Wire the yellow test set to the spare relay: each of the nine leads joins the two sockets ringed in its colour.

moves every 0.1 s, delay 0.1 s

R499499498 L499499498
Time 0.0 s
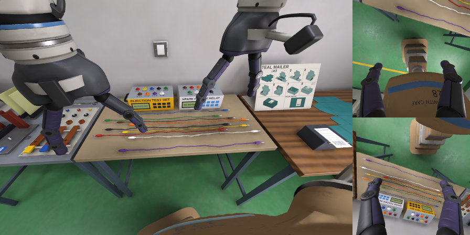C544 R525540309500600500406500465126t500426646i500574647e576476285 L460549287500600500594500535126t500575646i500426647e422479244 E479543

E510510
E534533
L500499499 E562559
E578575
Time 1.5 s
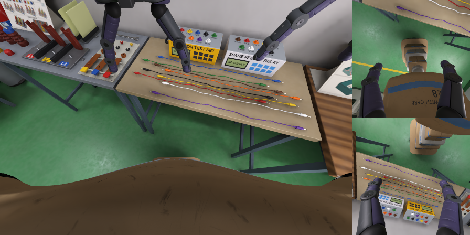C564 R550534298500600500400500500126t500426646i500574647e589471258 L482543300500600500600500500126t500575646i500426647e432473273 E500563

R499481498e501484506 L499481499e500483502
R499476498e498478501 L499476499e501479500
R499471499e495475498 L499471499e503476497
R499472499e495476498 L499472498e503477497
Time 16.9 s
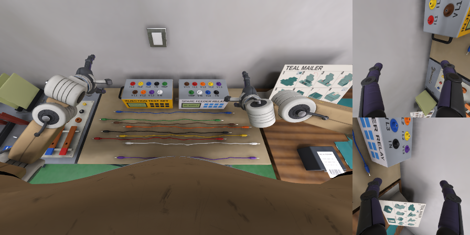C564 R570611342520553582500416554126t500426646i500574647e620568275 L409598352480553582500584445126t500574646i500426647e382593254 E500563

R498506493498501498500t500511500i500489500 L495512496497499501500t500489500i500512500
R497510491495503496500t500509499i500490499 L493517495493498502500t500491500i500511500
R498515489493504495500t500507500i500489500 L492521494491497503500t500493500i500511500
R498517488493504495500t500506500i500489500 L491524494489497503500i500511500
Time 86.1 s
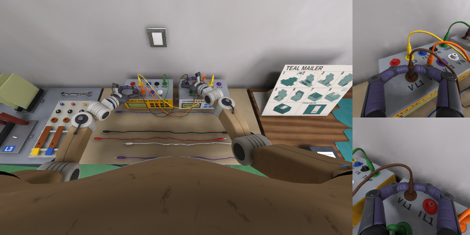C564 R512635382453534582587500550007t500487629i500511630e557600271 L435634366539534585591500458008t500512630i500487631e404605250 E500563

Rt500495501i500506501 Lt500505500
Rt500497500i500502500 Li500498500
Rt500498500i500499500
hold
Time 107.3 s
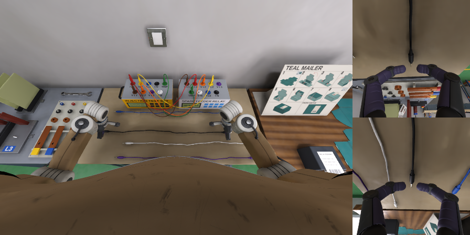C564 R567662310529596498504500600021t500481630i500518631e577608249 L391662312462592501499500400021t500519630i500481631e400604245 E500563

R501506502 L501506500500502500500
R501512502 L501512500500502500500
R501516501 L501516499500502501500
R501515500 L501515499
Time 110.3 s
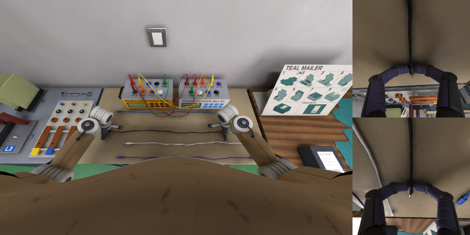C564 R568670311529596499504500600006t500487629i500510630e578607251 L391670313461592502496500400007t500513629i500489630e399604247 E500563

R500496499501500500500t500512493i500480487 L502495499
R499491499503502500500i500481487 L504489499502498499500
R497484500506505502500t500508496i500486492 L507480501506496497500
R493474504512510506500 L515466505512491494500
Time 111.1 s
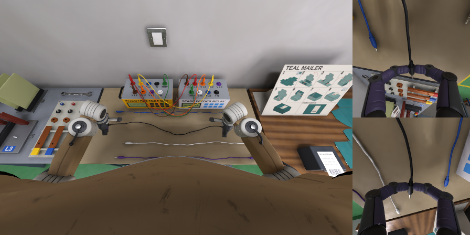C564 R564657315520597516524479595006t500487629i500510630e581608244 L401652317471594517513521403007t500513629i500489630e403606241 E500563

R491470520523514513500t500515490i500477482 L536453525523486487500t500484489i500525481
R492470522524512514500t500517488i500474479 L538454528523487485500t500482487i500527478
R493472524523511515500t500518487i500472477 L538457530522488484500t500481486i500528477
R494473525523509516500 L539459532522489482500t500480486i500529477
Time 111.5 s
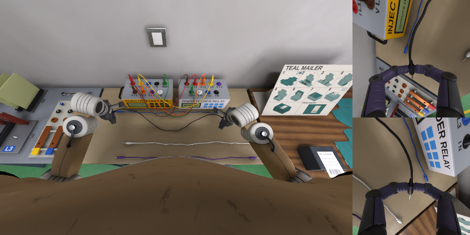C564 R560645324509589544548457577006t500488629i500510630e588606241 L415634328483589541537545419006t500512629i500489630e406606244 E500563

R494474527522508517500t500520486i500471476 L539462534522490482500t500482488i500527480
R494476528521506518500t500519487 L540465536521491480500t500481486i500530476
R495477529521504519500e490505486 L540468538520491479500
R496479530519503521500e492503492 L540472541519491478500
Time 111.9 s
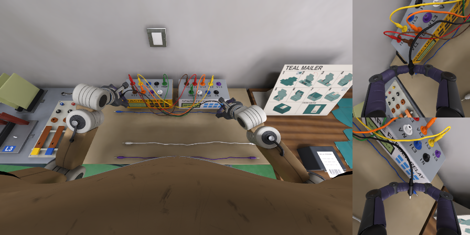C564 R557635335498575566565451558005t500488629i500510630e592604239 L429619341494578562558553439006t500512630i500489630e407606252 E500563

R498480532517502522500e497501500 L540476542519492477500
R498483533515501524500e500500508 L540483543517493476500e514496521
R499486533514499525500 L540490545515492474500e529502516
R501490531510498526500 L537501545513492473500e539504510
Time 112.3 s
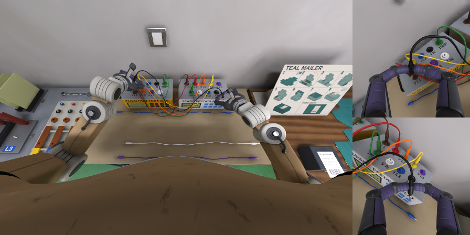C564 R555625351480549585583463541005t500488629i500510630e590605238 L448607361508556582583542463006t500512630i500489630e408602263 E500563

R501493531507498527500 L533512544511492473500
R501499526504498524500 L526529537508492475500
R500503520502498520500 L519541529506493478500
R499504511501498512500t500518488i500472478 L511538516504496486500
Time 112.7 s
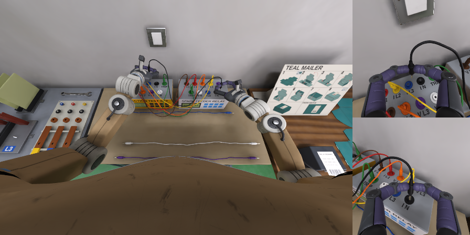C564 R554622363464530588591490540005t500488629i500510630e590605245 L462612380515539591597512478006t500512630i500489630e423603267 E500563

R498503504t500514491i500476483 L504527506502498493500
R499502499t500511494i500481488 L499515500
Rt500508496i500484491 L498507498t500483489i500526480
L499503499t500487492i500522485
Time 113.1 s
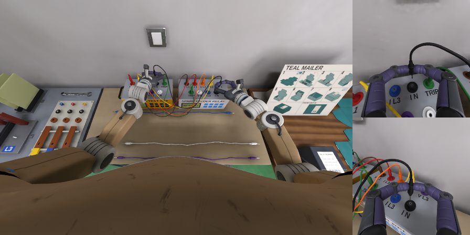C564 R554624366459525588591500542006t500488629i500510630e589604249 L465623384516534593598500483006t500512630i500489630e429603267 E500563

Rt500509495i500484490 Lt500490494i500517489
L499499499i500516490
hold
hold
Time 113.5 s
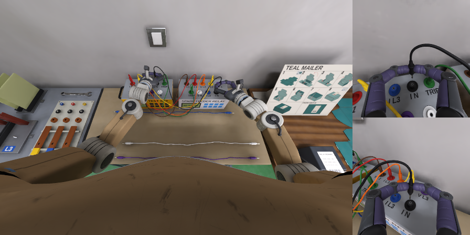C564 R555624366459525588591500542006t500488630i500510631e589604249 L465624384516534593598500483006t500512630i500489631e429603267 E500563

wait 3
R498498499 L498499499
hold
R498498499
hold
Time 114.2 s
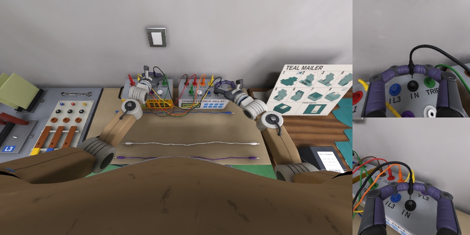C564 R554624366459525588591500542006t500488630i500510631e589604249 L465624384516534593598500483006t500512630i500489631e429603267 E500563

hold
R500503499 L499504495
R501508500 L499509493
R500510500 L498512494
R499509499 L499510497
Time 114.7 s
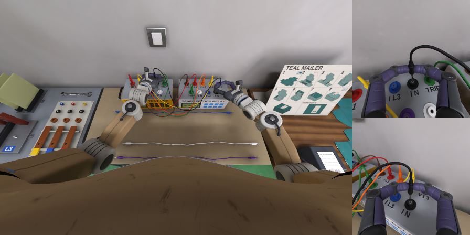C564 R554626367459525588591500542006t500488630i500510631e589604249 L465626383516534593598500483006t500512630i500489631e429603266 E500563

R499508499 L499509498
R500506499 L499507499
R500505499 L499505499
R499504498 L499504498
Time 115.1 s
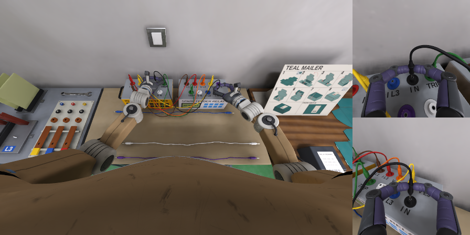C564 R555630367459525588591500542006t500488630i500510631e588605249 L465631383516534593598500483006t500512630i500489631e430603266 E500563

R499503498t500510494i500483488 L499502498
Rt500512493i500480486 Lt500489493i500518489
Rt500514491i500477483 L499501499t500487491i500521486
Rt500516490i500475480 Lt500485490i500523484
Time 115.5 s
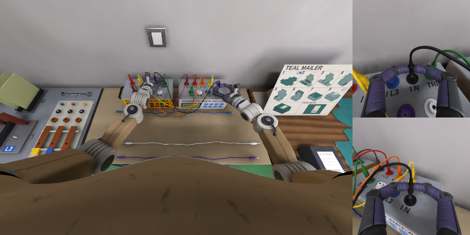C564 R555631367459524588591500542006t500488630i500510631e588605250 L465632383516534593598500483006t500512630i500489631e430603266 E500563

Rt500519487i500472475 Lt500482487i500527479
R499504498t500519486i500470474 L499503498t500480485i500529476
R499507498 L499506498i500530475e497499503
R499509498 L499509498
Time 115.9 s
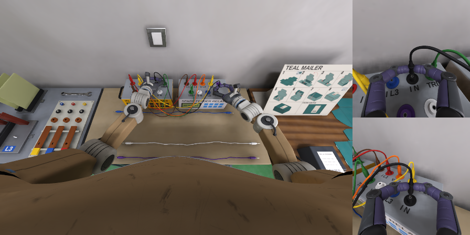C564 R555631367459525588591500542006t500488630i500510630e588605250 L465632383516534593598500483006t500512630i500489631e430603266 E500563

R499508498 L499509498t500480485
R499512497 L499511497
R499514497 L498512497
R499514498t500519486i500471476 L498513497
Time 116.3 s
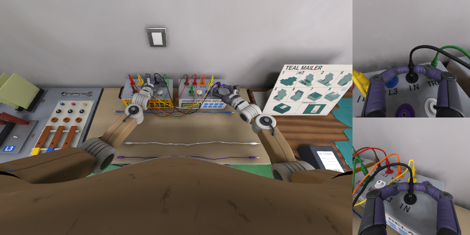C564 R555633367459523588591499542005t500488629i500510630e587605251 L465634384517533593598500483006t500512630i500489631e430603268 E500563

R499511499 L498513497
hold
hold
hold
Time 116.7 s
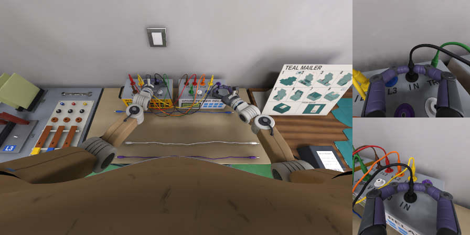C564 R555634368459523588591499542005t500488629i500511630e587605252 L465635384517532593598500483006t500512630i500489631e430603269 E500563

R499507498 L498506497
R499503498 L498503496
R499500498 L498500496
R499497498 L498498497
L498497497
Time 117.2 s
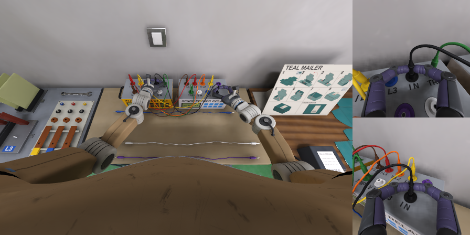C564 R555634367459525588591500542005t500488629i500511630e587605250 L465635383516534593598500483006t500512630i500489631e430603267 E500563

hold
Rt500517488i500473479
Rt500514490i500476483
Rt500511493i500481488
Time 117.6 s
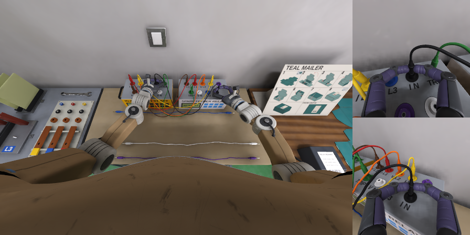C564 R555634366459525588591500542006t500488629i500510631e587605249 L465635382516534593598500483006t500512630i500489631e430603266 E500563

Rt500509495i500484491 Lt500479484i500531474
hold
R498497499
hold
Rt500510493i500483488
Rt500512492i500480486
Rt500514490i500477483
Rt500515489i500476482 L499498499
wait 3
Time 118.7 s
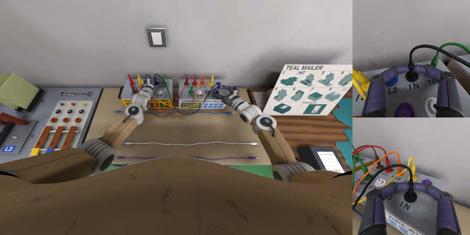C564 R555634366459525588591500542006t500488630i500511631e587605249 L465635383516534593598500483006t500511630i500489632e429603266 E500563

Rt500509494i500484490 Lt500480485i500530475
Rt500502499i500497499 Lt500488491i500520485
Rt500498500i500501500 Lt500501498i500503496
Rt500496500i500503500 Lt500507500i500493499
Rt500493500i500507500 Lt500508500i500492499
Rt500492500i500507499 L499499498t500507500i500491500
Rt500497500i500506499 Lt500502500i500496500
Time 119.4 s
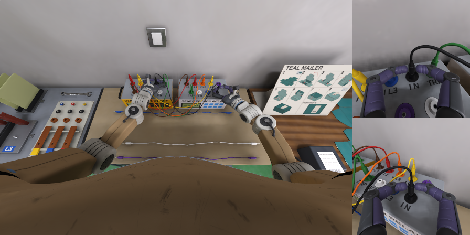C564 R554633366459525588591500542016t500483630i500515631e587605249 L465635383516534593598500483018t500518630i500484630e430603266 E500563

Ri500502499
Li500501500
Ri500499500
L499498499
R500498498 L498495497
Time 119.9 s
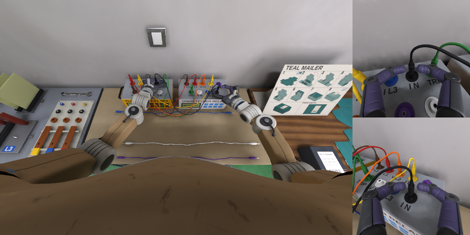C564 R555633366459525588591500542021t500481630i500519630e587605249 L465635383516534593598500483021t500519630i500482630e430603266 E500563

R500496496 L498490495500501501500
R502492492501500497500 L497481492499502503500
R505491484501499491500 L496472486498504507500
R510492473501498482500 L494463476496507514500
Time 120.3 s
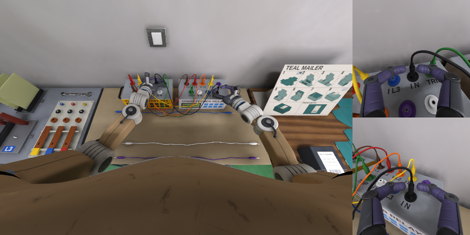C564 R555632364460526588591497542021t500481630i500518630e588605248 L464630380517536592598503481021t500519630i500482630e428604264 E500563

R514495464501498474500 L492464466494510521500
R516501460499498470500 L490473461492512525500e469499495
R517507460497498469500 L488487459490513525500e469497498
R519512460495499469500 L486498459488512525500
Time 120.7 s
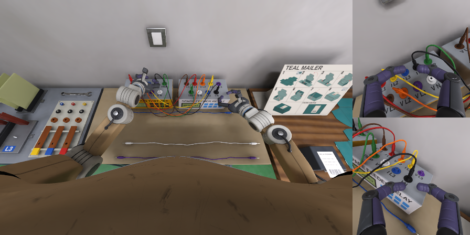C564 R562632350469539587582465545021t500481630i500518630e595603236 L461618367517549586590528466021t500519630i500482630e418605261 E500563

R521515459492499470500 L485506457487512526500
R522516458489500471500 L483512455485511525500
R524517458487500472500 L482518453484511525500
R526519458484501473500 L480523451482511524500
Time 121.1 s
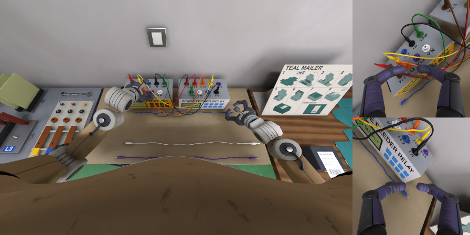C564 R571639334489559580561441552021t500481630i500518630e600599224 L455622349510568572569548445021t500519630i500482630e406603260 E500563

R527519460482500475500 L478526451481511523500
R528519461479499476500 L478529450479510521500
R529519463477498478500 L477531451479510520500
R529518465475498480500 L476533451478511518500
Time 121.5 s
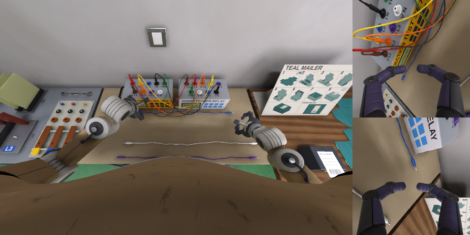C564 R583647317511577562539439569021t500481630i500518630e601597218 L446633329495586552543548424021t500519630i500482630e401602256 E500563

R530516468474496482500 L475533452478511517500
R530515471473494484500 L476533454478511515500
R528515473473493486500 L476533458478511513500
R525513476473491488500 L478532461478511510500
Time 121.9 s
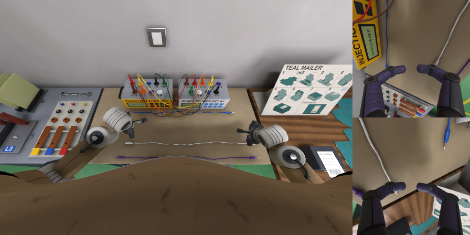C564 R596655304528590533520460590021t500481630i500518630e600598219 L436647309481595526520530407021t500519630i500482630e400604247 E500563

R523512481473490491500 L480530466480511509500
R519512485475490493500 L484526473482511507500
R513510490480491495500 L488520481486509505500
R507507495489495497500 L494512489492505502500
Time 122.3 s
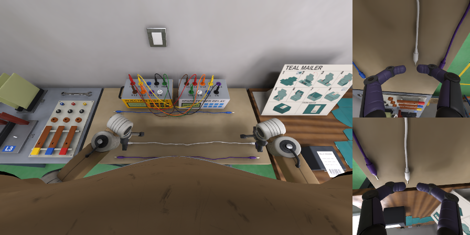C564 R605660295537593505503493600021t500481630i500518630e593603224 L428659296473596504502504400021t500519630i500482630e403606241 E500563

R502503498496498499500 L497505496497502501500
hold
R499499499 L500500499
hold
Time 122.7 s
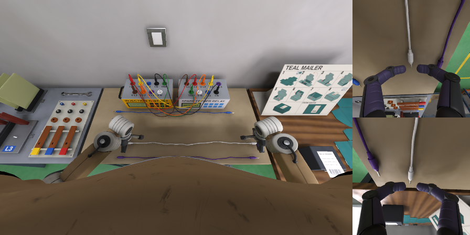C564 R606662295538592501500499600021t500481630i500518630e593603227 L427662295471596500499500400021t500519630i500482630e404606240 E500563

hold
R500499499
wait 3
R500499500
L500499500
hold
R500499499
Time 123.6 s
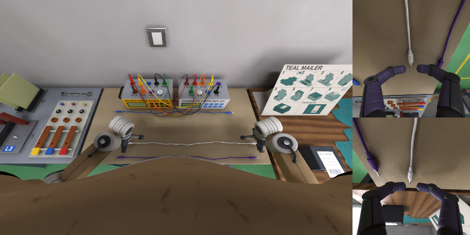C564 R606662295538592501500499600021t500481630i500518630e593603227 L427662295471596500499500400021t500519630i500482630e404606240 E500563

hold
hold
R499501499499501499500 L501501499
R497504498 L502504500
R497510498 L502510500
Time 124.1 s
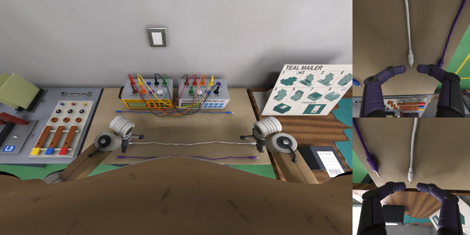C564 R606663295539592500500500600021t500481630i500518630e593603228 L428663295471596500499500400021t500519630i500482630e404606240 E500563

R497515499500501500500 L501516499
R498515499 L500516499
R499512499 L500512499
R500507499 L500506499
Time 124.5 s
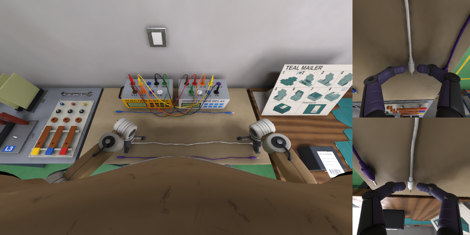C564 R605669294539592499502501600021t500481630i500518630e595603229 L428669295471596500499500400021t500519630i500482630e405607240 E500563

R499503499 L500503499
hold
hold
Ri500500501
Rt500500501
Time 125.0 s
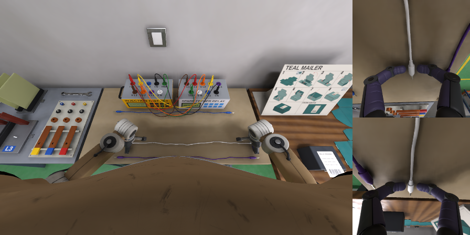C564 R605670295539592499502500600021t500481630i500518630e595603230 L428670295471596500499500400020t500519630i500482630e405607240 E500563

Rt500503501i500497501 Lt500497500i500503500
Rt500505500i500495500 Lt500496500i500504500
R500500499i500495500 L499500499t500496500i500504500
Rt500504500i500495500 Lt500497500i500504500
Ri500496500 Lt500497500i500504500
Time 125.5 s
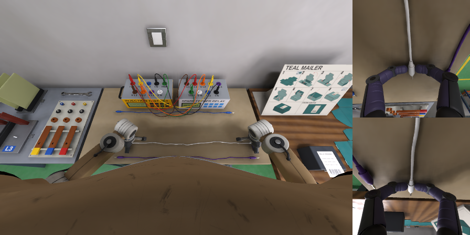C564 R605670295539592499502500600012t500486630i500514630e595603230 L428670295471596500499500400013t500515630i500485630e406607240 E500563

Rt500498500i500500501 Li500504501
Rt500504497i500491495 Lt500501500i500502500
Rt500511492i500480486 Lt500493495i500514492
Rt500518487i500472478 Lt500485490i500523483
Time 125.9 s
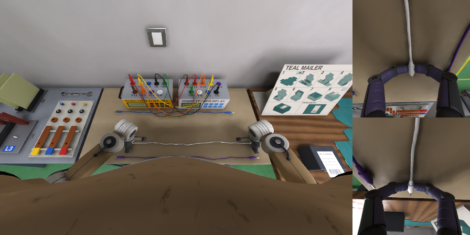C564 R605670294539592499502501600008t500486629i500511629e595603230 L428670295471596500499500400010t500514630i500488630e405607240 E500563

Rt500515490i500477483 Lt500482487i500526479
Rt500514492i500480487 Lt500486491i500520485
Rt500510495i500485492 Lt500488494i500518489
Rt500508496i500487493 Lt500492496i500513493
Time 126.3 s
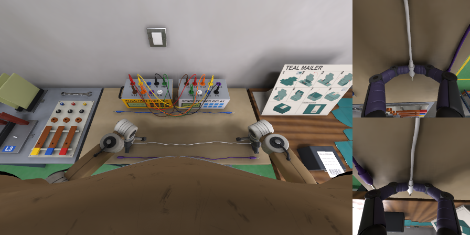C564 R605670294539592499501500600007t500487629i500511629e595603230 L428670295471596500499500400006t500512628i500490629e405607240 E500563

hold
hold
hold
R499498499 L500498500
R498495500501501500500 L501496500501499500500
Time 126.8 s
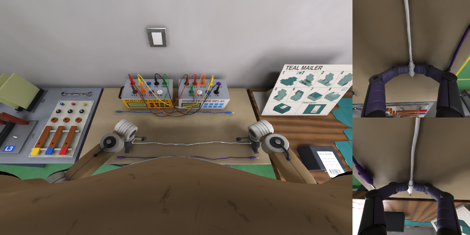C564 R605670294539592499501500600007t500487629i500511629e595603230 L428670295471596500499500400006t500512629i500489630e405607240 E500563

R494489501503503502500 L504491502503497498500
R487482503507506504500 L508484505506494495500
R473472508514511508500 L517476512511490490500
R460464515519515511500 L526469520516486486500
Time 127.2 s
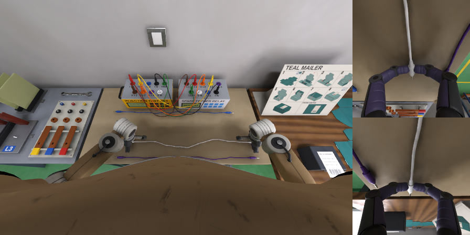C564 R602667295536593502506496600007t500487629i500511630e593603228 L430667296474597503504504400006t500512629i500489630e405607240 E500563

R452459520522516514500t500509495i500485491 L531464527518485483500
R449460524522515515500t500511493i500482488 L533464531519485483500t500491495i500515491
R449461527522514516500t500513492i500479486 L533465534519485482500t500489493i500518488
R449462530522513517500t500515490i500477483 L533466535519486482500t500487492i500521486
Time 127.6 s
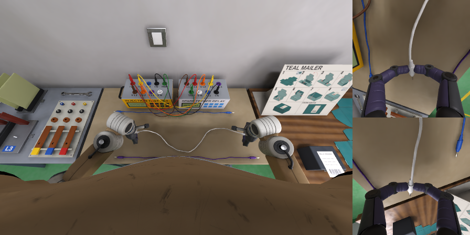C564 R584652304522595522529472591007t500487629i500511629e586605225 L442654307493597522526523406006t500512629i500489630e408607240 E500563

R449463531522512517500t500517489i500475481 L531465536519486482500t500485490i500523483
R451464532521510517500t500519487i500472478 L529466535518487482500t500483489i500526481
R453464534520509519500 L528466536518487481500t500481487i500528477
R454465537520507520500t500519486i500471477 L527467537519488480500i500528478
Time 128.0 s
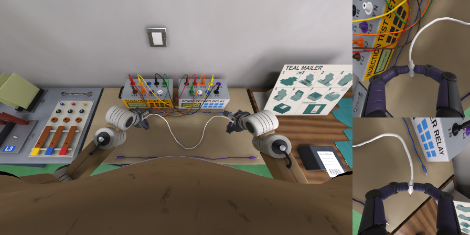C564 R564637317506587548552456573007t500488629i500511630e588606231 L456640323509588547552536422006t500512629i500490629e410607245 E500563

R455467540520506522500 L523468538519488480500
R457468542519505523500e508496532 L522468539518488479500i500528477
R460470545518505525500e484504521 L519468540518488478500
R464472548517504527500e467509512 L516471541518488477500e523503500
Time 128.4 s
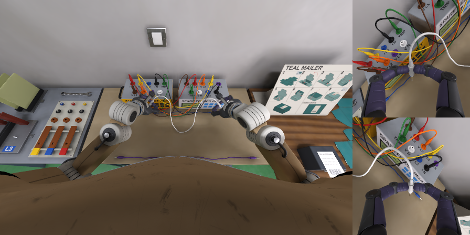C564 R545623334489571570572457555006t500488629i500511630e591605243 L466626340521569570574535443006t500512629i500489630e414607250 E500563

R469479550514503529500e461509510 L511477540518488476500e518501501
R475488549511502529500e472503516 L506484538516489476500
R482505549508502529500e480500518 L501499537514489476500
R490520543506501527500 L499513532512490478500
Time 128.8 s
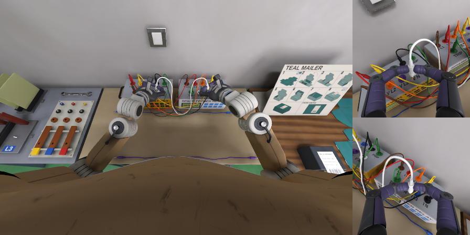C564 R532614355470548582587479544006t500488629i500511630e579607249 L472616357526542587591518463006t500512629i500489630e422608251 E500563

R496525527503501518500 L498520519508494484500
R499523512 L499520508505497491500
R500515503 L498514501t500484489i500527479
R499508500t500517489i500474481 L499507499t500487492i500523484
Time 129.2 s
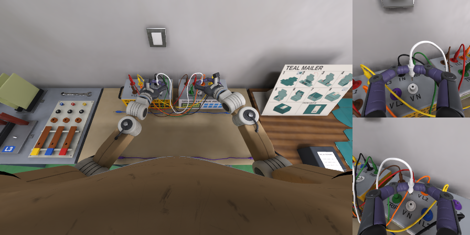C564 R529621367461535585591501542006t500488629i500511630e574607253 L471621366526526593596501473006t500512629i500489630e426608250 E500563

Rt500513492i500479486 Lt500490494i500518488
Rt500510495i500484490 L500500500t500493496i500514491
Rt500509495i500485491
R500499499
